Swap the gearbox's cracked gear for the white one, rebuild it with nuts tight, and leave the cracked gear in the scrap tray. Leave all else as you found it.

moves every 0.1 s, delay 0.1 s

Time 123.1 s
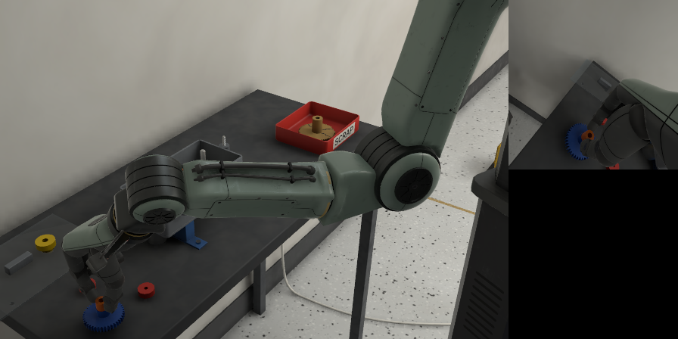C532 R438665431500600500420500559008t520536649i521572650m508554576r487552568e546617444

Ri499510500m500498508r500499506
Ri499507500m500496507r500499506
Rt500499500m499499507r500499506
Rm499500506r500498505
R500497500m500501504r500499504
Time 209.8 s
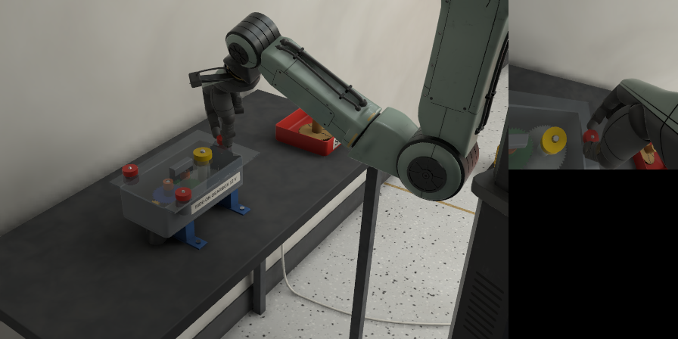C532 R480647523500600500460500591008t516535648i523573650m508552578r487550570e564620454

R503500501500487500500
Rt507525491m500501499r500502499
hold
hold
R501500500500500500500
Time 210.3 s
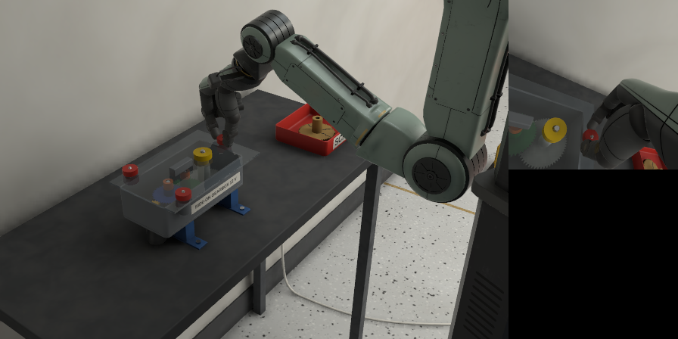C532 R480647523500600500444500583008t520536648i523573650m508554576r487552567e566620453

hold
hold
hold
R500500500500500500500
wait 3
Rt505518495i502482494
Rt502506498i500494498
Rt500499500i500501500
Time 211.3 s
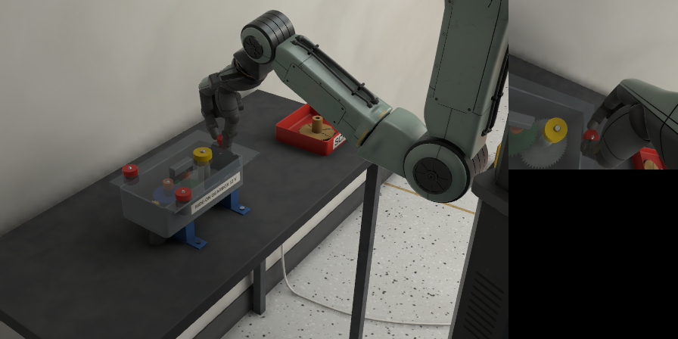C532 R480647523499600500444500583009t520536648i523574650m508554576r487552567e566620453

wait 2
Rt501500500i500501500
Rt501498500i500502500
Rt500493500i498508500m500499504r500498503
Rt500489500i497513499m500500507r500497507
Rt499488501i497513500m500500507r500497508
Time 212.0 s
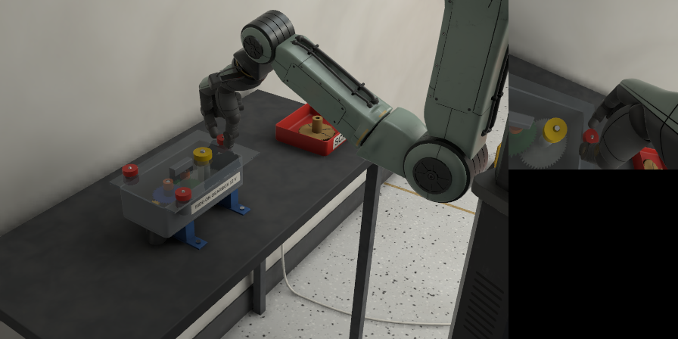C532 R480647523499600500444500583018t520530648i522581650m508553578r487551569e566620453

Rt500489501i499512500m500500507r500498507
Rt500489500i500510500m500499506r500499505
Rt500491500i500509500m500499505
Rr500500502
hold
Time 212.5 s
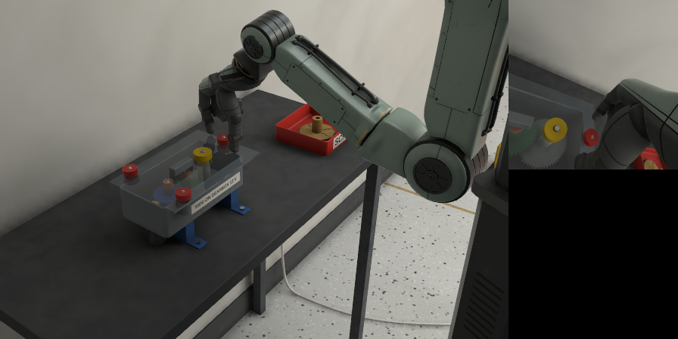C532 R480647523499600500444500583045t519512649i520600650m508552589r487548579e566620453

Rm500500501
R500498500
R501492501
R502485502
R501479501500498499500
R501475500500496499500
